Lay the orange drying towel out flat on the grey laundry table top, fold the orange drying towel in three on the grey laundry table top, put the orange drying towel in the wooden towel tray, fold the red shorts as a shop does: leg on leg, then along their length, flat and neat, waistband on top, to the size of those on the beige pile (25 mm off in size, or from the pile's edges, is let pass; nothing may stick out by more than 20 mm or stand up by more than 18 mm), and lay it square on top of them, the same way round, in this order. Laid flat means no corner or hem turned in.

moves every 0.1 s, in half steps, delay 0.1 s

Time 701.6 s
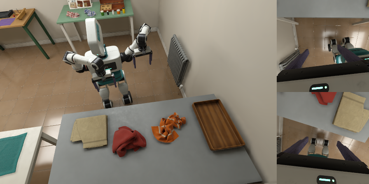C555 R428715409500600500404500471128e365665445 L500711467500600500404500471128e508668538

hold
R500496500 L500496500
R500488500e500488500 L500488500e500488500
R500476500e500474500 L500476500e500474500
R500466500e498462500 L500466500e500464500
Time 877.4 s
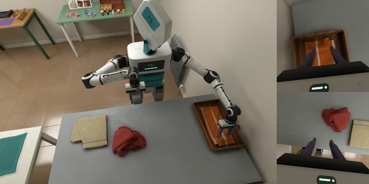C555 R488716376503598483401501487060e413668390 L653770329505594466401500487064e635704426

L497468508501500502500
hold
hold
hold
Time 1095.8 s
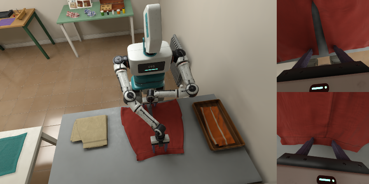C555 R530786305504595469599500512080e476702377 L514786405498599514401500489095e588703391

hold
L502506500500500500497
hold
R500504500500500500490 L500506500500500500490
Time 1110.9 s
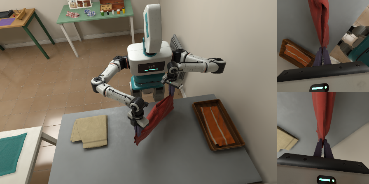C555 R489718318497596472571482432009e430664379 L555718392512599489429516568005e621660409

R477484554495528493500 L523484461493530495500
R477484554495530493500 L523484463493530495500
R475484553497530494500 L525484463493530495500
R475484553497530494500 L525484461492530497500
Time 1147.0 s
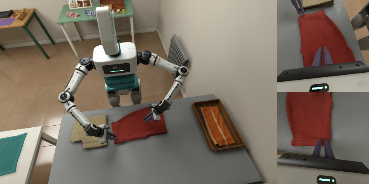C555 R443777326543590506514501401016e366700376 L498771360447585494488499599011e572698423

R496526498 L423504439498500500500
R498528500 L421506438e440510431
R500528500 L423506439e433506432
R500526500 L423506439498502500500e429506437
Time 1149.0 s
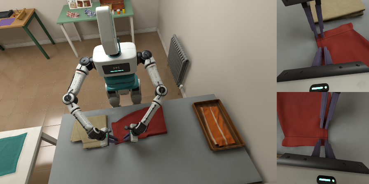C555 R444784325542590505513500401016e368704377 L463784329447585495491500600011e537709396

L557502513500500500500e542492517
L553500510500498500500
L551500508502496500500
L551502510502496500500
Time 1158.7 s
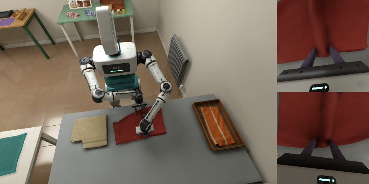C555 R492786389503599488402501482061e421697380 L501786339498600507599500517059e541700395

hold
L502506502500500500492
hold
hold
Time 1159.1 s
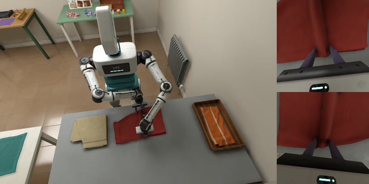C555 R492786389503599488402501482052e421697380 L501786339498600507599501517058e542700395

hold
R500504500500500502490 L502506500500500498492
R500504500500500502490
R498506500500500500490
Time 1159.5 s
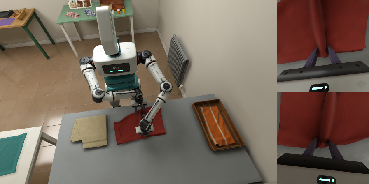C555 R492786389502599487402500482052e421697380 L501786339499600506599500517044e542700395

hold
hold
R500504500502502502503
R500504500502502502493 L502506502502500500491
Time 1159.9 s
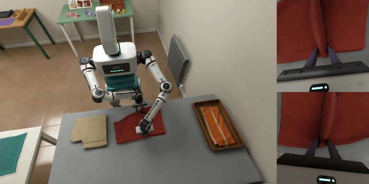C555 R492786389503599488402500482043e421697380 L501786339499600506599500517044e542700395

hold
R498504500500500500490
R498504500500500500490
R498504498500500500490
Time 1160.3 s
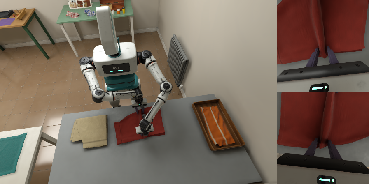C555 R492786389502599488401500483036e421697380 L501786339498600507599500517035e542700395

hold
R500504500500500502492 L502506500500500500492
hold
R498506500
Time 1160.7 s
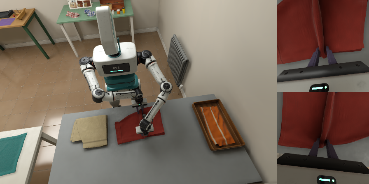C555 R492786389502599488401500483029e421697380 L501786339498600506599501517028e542700395

hold
R498504500500500500493 L502506502502498498494
hold
hold
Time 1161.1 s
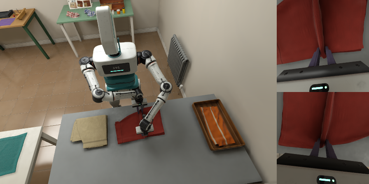C555 R492786389502599488401500483023e421697380 L501786339499600507598500518023e542700395

hold
R498506500500500500493 L502506500500500500493
hold
hold
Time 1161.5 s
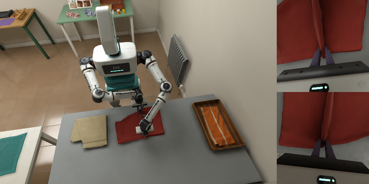C555 R492786389503599488402500483018e421697380 L501786339499600507598500518018e542700395

hold
R500506500500500502492 L500506502500500500492
hold
R498506500502500500494
R498504500502500500494
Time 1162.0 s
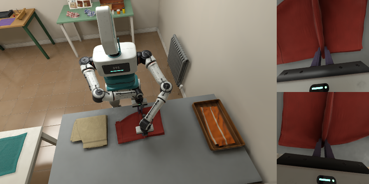C555 R492786389502599487402500483013e421697380 L501786339499600506598500518014e542700395

L502508500502500500493
R500506500500500500500
hold
R498504500500500500504
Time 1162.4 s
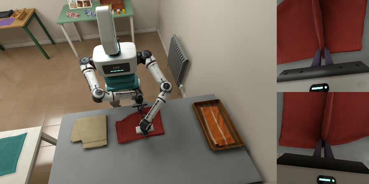C555 R492786389502599488402500482011e421697380 L501786339498600506598500517013e542700395

R498506500500500500490 L500508502500500500494
hold
hold
hold
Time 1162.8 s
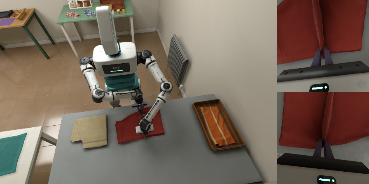C555 R492786389503599488402500482010e421697380 L501786339499600506598500518013e542700395

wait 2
R498494500 L502496500
R498482500 L502484502
R500474502 L502476500
R500470502 L500470500
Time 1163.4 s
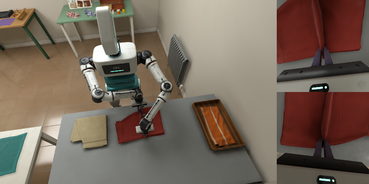C555 R492783389502599488402500482009e420696380 L501784339498600506598500517011e543700395

R500472500 L500470500
R500472500 L500470498
R496464500500498500500 L500464498502498500500
R492458499500496500500 L498456500502496500500
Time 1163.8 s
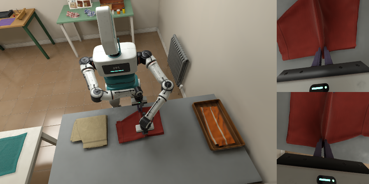C555 R492776389503599488402500482009e419692379 L501776339498600507598500518011e544696395

R488456499500494500500 L498454500500494500500
R488456497500494502500e487468490 L498454498e500472496
R488454497500496502500 L498456498500496498500
R488458499502496500500 L498458500500494500500
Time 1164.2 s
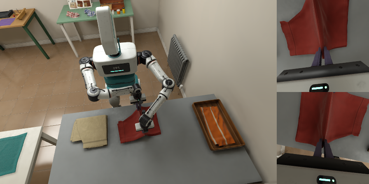C555 R489766388503599488402500478009e416686377 L500766339499600507598500522011e545690395

R494474499 L498474500500496500500
hold
hold
hold
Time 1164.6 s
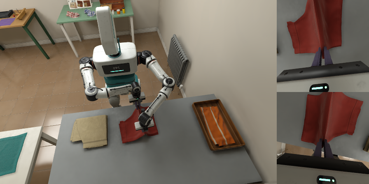C555 R488762388503599489403500477009e415684376 L500762339499600507597500523011e545689395

L500500500
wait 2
R494486497500496500500 L500486498500496500500
R485464494500492500500 L500464496500492500500
R479448491500490500500 L500448496500488500500
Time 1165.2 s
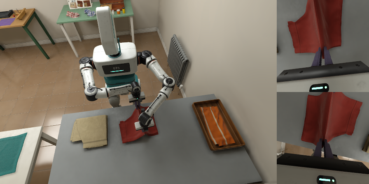C555 R487759387504599488404500474009e412682376 L500759338498600507597500526011e545688395

R479446491500488502500 L500444498500488500500
R479448490500488502500 L500446496500488500500
R479448490500488500500 L500448496500488500500
R473446487500484502500 L500448498500484502500e500472500
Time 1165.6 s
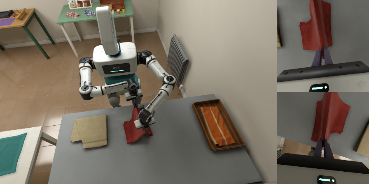C555 R482747385505599488406500465007e406677374 L500747338497600506594500535011e545683395

R466448482498478504500 L500446500498478504500e507470505
R462446479497474506500 L504446502498474504500
R462446479497472506500e466466500 L504446504497472506495
R462448477497472506500 L502446502497472506495
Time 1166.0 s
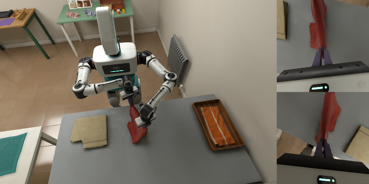C555 R475737382504599488413497450007e400672374 L501737338494600504587503549009e547678396

R462448477497472506500 L504448502497472506500
R461456475495472507500 L502456504497472506500
R463470472493472505500 L497470508497472506500
R464480468493470505500 L493480509495472505500
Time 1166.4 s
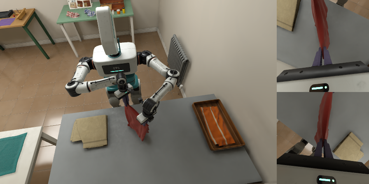C555 R466726375503599485428491431007e390666374 L501726339489599499572509569008e551674400

R464482466493470505500 L493482511495470505500
R464482466493470505500 L495482511495470505500
R464482466493470505500 L493480509495470505500
R464482466493470505500 L493482509495470505500e516488516
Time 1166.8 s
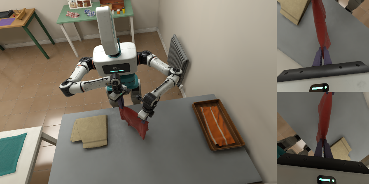C555 R459723369503598481443486419007e384666374 L500723341486599493557514581008e554673402

R464480466493470505500 L493482511495470505500
R464480466493470505500 L493480511495470507500
R464482468493470505500 L495480509495470507500
R466486464492470503500 L487484509495470505500
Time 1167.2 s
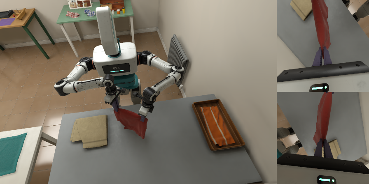C555 R451718361505597478464481409007e375666375 L498719343484598485536520591008e558671406

R469492458492470501500e455504509 L477490509494470501500
R469494456492468501500e454504511 L471494511490470501500
R469496454490468501500 L471496511490468501500
R471496454490468501500 L473496511492468501500
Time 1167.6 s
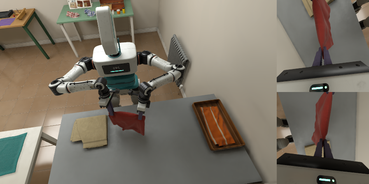C555 R443717351510596473489474404007e363667378 L492717346488596475511527596008e559669407

R471494454490468501500 L471494511492468503500
R469494454490468501500 L469494510492468503500
R471494454490468499500 L471494511490468501500
R471494454490468499500 L471494511490468501500e477476489
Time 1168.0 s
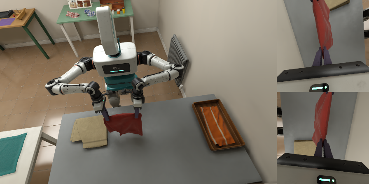C555 R438716342516594470510468406007e357670380 L487716347493594467491532594008e557667406

R471494456490468501500 L471494511492468501500
R478496467492476501500 L479496508494476501500
R490498485 L491498505
R498498498498498500500
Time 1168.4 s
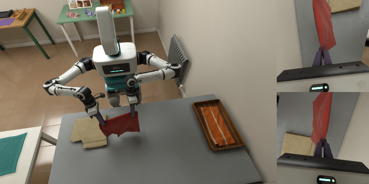C555 R432715334523592468528463412007e350673382 L481715349500592461473538589008e551663403

hold
R498500500
L500500500
hold
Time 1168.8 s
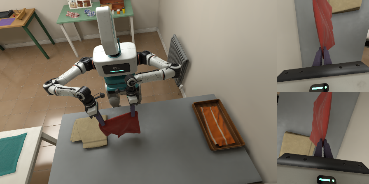C555 R432715334523592468528462412007e350673382 L481715349499592461473537589008e551663403

hold
hold
hold
hold
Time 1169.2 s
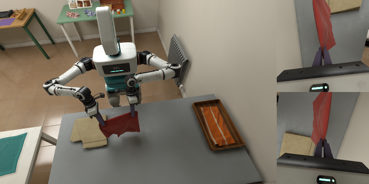C555 R432715334523592468528462412007e350673382 L481715349499592461473537589008e551663403

hold
hold
hold
hold
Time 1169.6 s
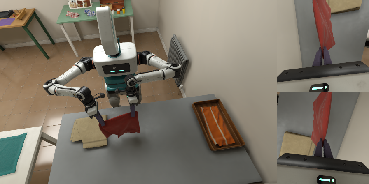C555 R432715334523592468528462412007e350673382 L481715349499592461473537589008e551663403

hold
hold
hold
hold
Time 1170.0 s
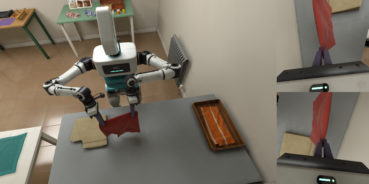C555 R432715334523592468528462412007e350673382 L481715349499592461473537589008e551663403

hold
hold
hold
hold
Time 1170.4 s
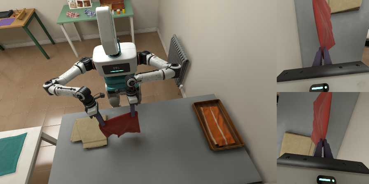C555 R432715334523592468528462412007e350673382 L481715349499592461473537589008e551663403

hold
hold
hold
hold
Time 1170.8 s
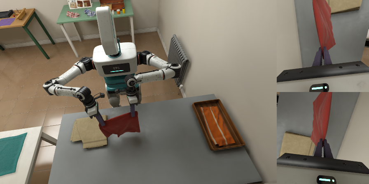C555 R432715334523592468528462412007e350673382 L481715349499592461473537589008e551663403

hold
hold
hold
hold
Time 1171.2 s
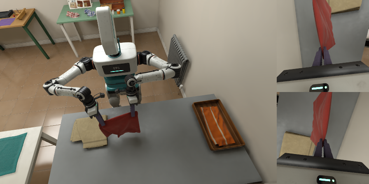C555 R432715334523592468528462412007e350673382 L481715349499592461473537589008e551663403

B500500491
B500500476
L498498500 B500500459
R494500499 L496498500 B500500446
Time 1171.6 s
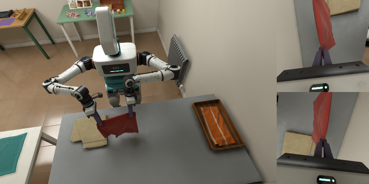C555 R424715335521592467522462410007e344673389 L473715347496592461479537590008e546663396

B500500438
R498498502 B500500436
B500500441
B500500451
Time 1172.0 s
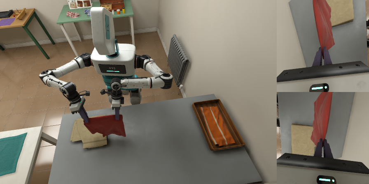C555 R398715342514592463504462408007e331673410 L449715344490592463496537593008e531663378

B500500466
R502500500 B500500484
R504500499 L504498499
hold
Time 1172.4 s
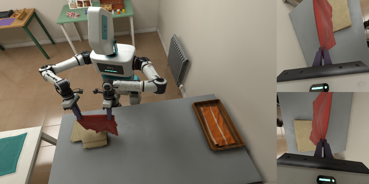C555 R390715345512592462498462407007e327673418 L441715344487592463502537593008e524663373

hold
L500500502
hold
hold
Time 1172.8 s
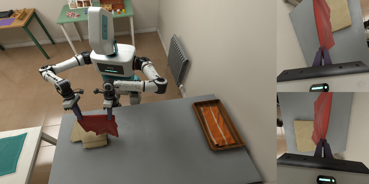C555 R391715345512592462499462407007e328673417 L442715344487592463502537593008e525663373

R497500495498500500500 L497500496
R481500467496496501500 L480500473496496499500
R462500434492492502500 L463498450492490500500
R455500419490490500500 L453498440492488500500
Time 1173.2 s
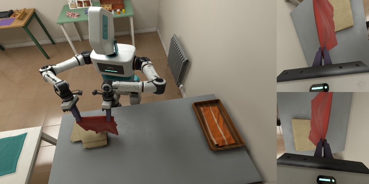C555 R387715338513591461502460408007e328675416 L438715339489591460498540592008e520663372

R454498417490490500500 L453498438490490500500
R455496419488490500500 L455498438488490500500
R457498419488490500500 L455498438488488500500
R455498419488490502500e520500479 L455498438488488500500e436496499
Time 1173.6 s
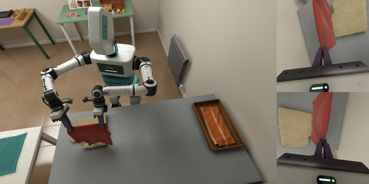C555 R377715320516588456509454412007e331677413 L428715325493588454491546589008e506663370

R457500421488490502500e526498476 L457498439490490500500e439496500
R470504433490494500500 L470502443490494500500
R482510444490500500500 L483510446490498500500
R490512449490502500500 L491512449490500500500
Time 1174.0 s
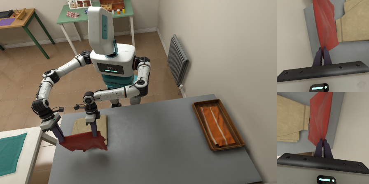C555 R371716307519586452513449415007e336677409 L421716314496586449487550585008e497663370

R491510449492500500500 L492510451492500500500
R490512449492500500500 L490512451492500500500
R490514449492502500500 L491514449492500500500
R490512449492502500500 L491512449490500500500
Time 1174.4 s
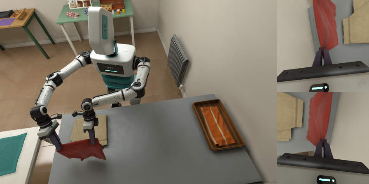C555 R369719295519583447513445418007e342679404 L419719303496583444487555583008e492667369

R490510453492500500500 L492510453492500500500
R494506473494500501500 L496506470494500499500
R496502491
hold
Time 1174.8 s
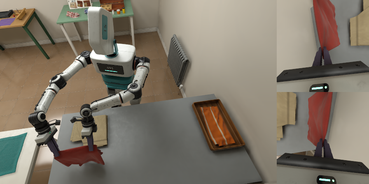C555 R367721287519581444513441420007e350681399 L418721295497581441488558580008e487670369

hold
hold
hold
hold
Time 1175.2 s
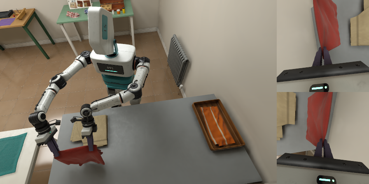C555 R367721288519581444513441420007e350681399 L418721295497580441488559580008e487670369

hold
hold
hold
hold
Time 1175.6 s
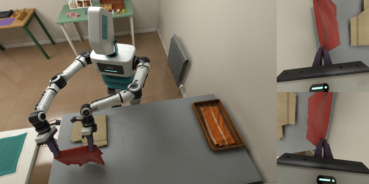C555 R367721288519581444513441420007e350681399 L418721295497580441488559580008e487670369

hold
hold
hold
hold
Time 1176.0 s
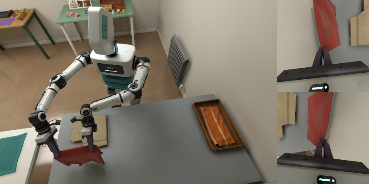C555 R367721288519581444513441420007e350681399 L418721295497580441488559580008e487670369

hold
hold
hold
hold
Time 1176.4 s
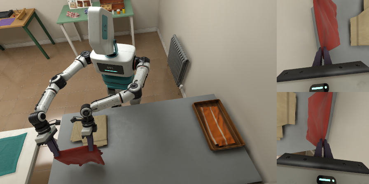C555 R367721288519581444513441420007e350681399 L418721295497580441488559580008e487670369

hold
hold
hold
hold
